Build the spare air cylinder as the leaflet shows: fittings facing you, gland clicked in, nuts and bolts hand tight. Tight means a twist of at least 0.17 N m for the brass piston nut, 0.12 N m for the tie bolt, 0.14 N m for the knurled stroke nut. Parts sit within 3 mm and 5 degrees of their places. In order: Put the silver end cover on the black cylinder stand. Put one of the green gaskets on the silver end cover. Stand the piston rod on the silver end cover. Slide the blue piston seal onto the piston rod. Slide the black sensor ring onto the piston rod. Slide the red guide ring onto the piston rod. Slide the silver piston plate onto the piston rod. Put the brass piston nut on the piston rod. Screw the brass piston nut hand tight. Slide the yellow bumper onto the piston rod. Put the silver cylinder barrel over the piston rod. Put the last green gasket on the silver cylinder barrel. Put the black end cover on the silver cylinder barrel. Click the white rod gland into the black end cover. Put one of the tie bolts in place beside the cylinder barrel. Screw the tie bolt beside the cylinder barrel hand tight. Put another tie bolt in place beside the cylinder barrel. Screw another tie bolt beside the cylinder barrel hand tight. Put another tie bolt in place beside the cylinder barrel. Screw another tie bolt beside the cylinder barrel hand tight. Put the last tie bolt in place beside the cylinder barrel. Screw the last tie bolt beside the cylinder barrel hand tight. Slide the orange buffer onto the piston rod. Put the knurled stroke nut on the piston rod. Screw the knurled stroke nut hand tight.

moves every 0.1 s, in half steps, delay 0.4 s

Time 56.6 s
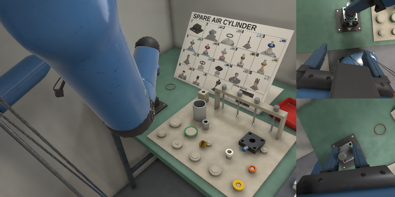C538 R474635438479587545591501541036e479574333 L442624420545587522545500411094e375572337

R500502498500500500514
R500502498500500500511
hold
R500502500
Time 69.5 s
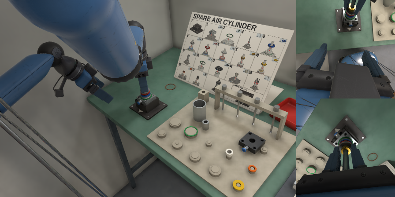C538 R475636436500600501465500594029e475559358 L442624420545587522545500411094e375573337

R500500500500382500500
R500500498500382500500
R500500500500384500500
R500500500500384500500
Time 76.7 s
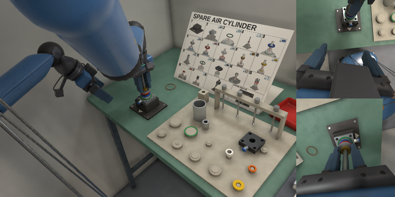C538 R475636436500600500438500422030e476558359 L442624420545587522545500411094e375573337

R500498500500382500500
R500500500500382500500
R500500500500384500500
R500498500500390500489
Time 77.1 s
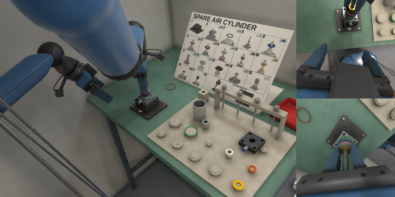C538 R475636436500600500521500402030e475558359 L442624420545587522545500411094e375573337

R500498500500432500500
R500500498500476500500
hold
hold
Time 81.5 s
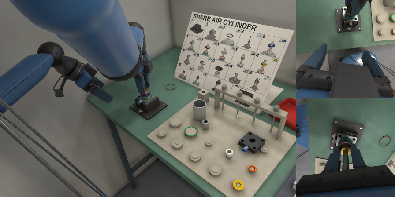C538 R475637436500600500520500598030e475559358 L442624420545587522545500411094e375573337

R500500500500382500500
R500500500500384500500
R500498500500384500500
R500498500500382500500
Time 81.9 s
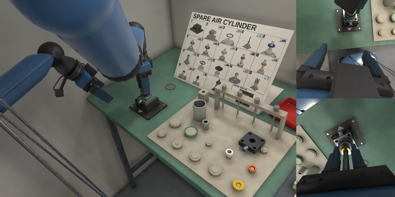C538 R475636436499600500436499577030e476559358 L442624420545587522545500411094e375573337

R500498500500382500500
R500498500500382500500
R500498500500384500500
R500500500500384500500
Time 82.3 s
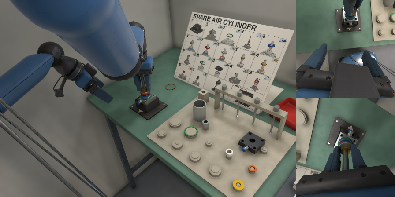C538 R475636436499600500400499499030e476558359 L442624420545587522545500411094e375572337

R500500500500382500500
R500498500502382500500
R500498500502382500500
R500500498500384500500
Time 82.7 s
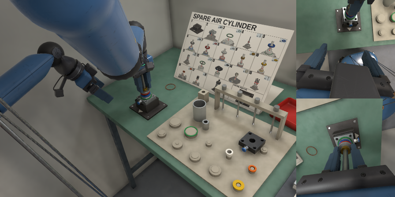C538 R475636436500600499437499422030e476558359 L442624420545587522545500411094e375572337

R500500500500384500500
R500498500500382500500
R500498500500382500500
R500500500500390500489
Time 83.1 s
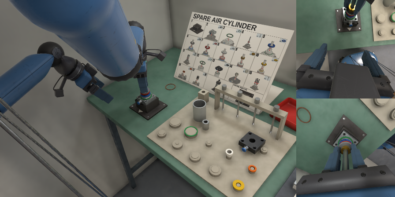C538 R475636436500600500521500402030e475558358 L442624420545587522545500411094e375572337

R500500500500432500500
R500498500500476500500
hold
hold
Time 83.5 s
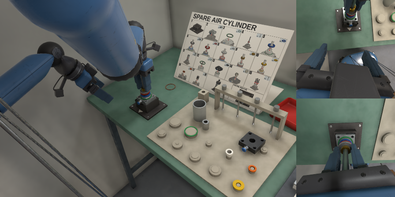C538 R475636436500600500584500445030e475558358 L442624420545587522545500411094e375572337

hold
R500500500500500500494
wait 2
R500502500500550500500
R500504500500600500500
R500506498500616500500
R500506498500618500500
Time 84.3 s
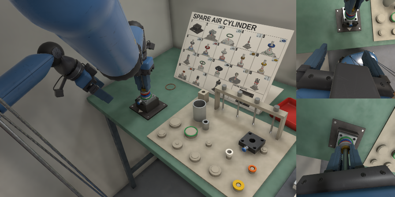C538 R475636436500600500593500463023e475558359 L442624420545587522545500411094e375572337

R500506498500618500500
R500506498500618500500
R500506498500618500500
R500506498500620500500
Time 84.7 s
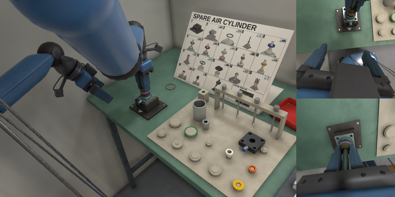C538 R475636436500600500548500412023e475558359 L442624420545587523545500411094e375572337

R500506500498620500500
R500506500498618500500
R500506500500618500500
R500506500500618500500
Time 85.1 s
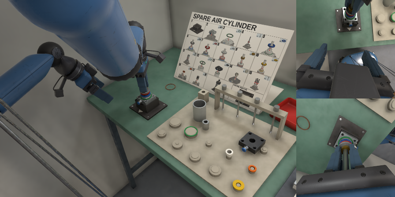C538 R475636436500600500462500408023e475558359 L442624420545587522545500411094e375572337

R500506500500618500500
R500506500500618500500
R500506500500620500500
R500506500500618500500
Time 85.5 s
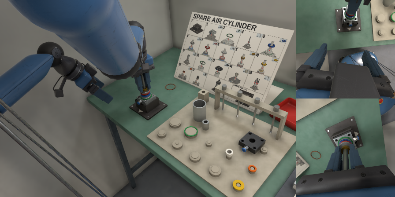C538 R475636436500600500404500472023e475558359 L442624420545587523545500411094e375572337

R500506500500618500500
R500506500500618500500
R500506500502618500500
R500506500500620500500
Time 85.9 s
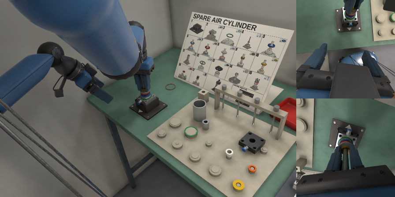C538 R475636436500600500418500557023e476558359 L442624420545587523545500411094e375572337

R500506500500618500500
R500506500500618500500
R500506500500618500500
R500506500500612500514
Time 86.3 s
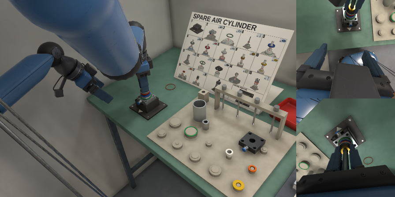C538 R475636436500600500492500600023e476558359 L442624420545587523545500411094e375573337

R500506500500570500507
R500506500500524500500
hold
R500500500500492500500
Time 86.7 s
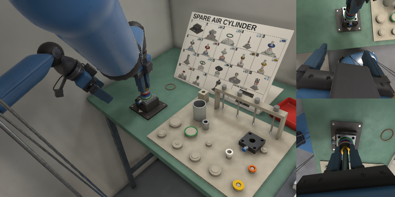C538 R475636436500600500572500569023e475558359 L442624420545587523545500411094e375572337

R500498500500454500500
R500498498500412500500
R500498498500392500500
R500500500500388500500
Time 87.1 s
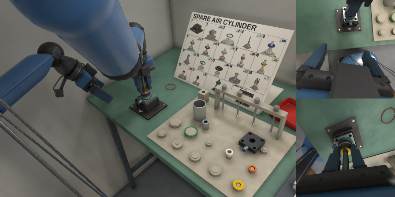C538 R475637436500600500584500554030e475558359 L442624420545587522545500411094e375573337

R500500500500390500500
R500498500500390500500
R500498500500388500500
R500500498500388500500
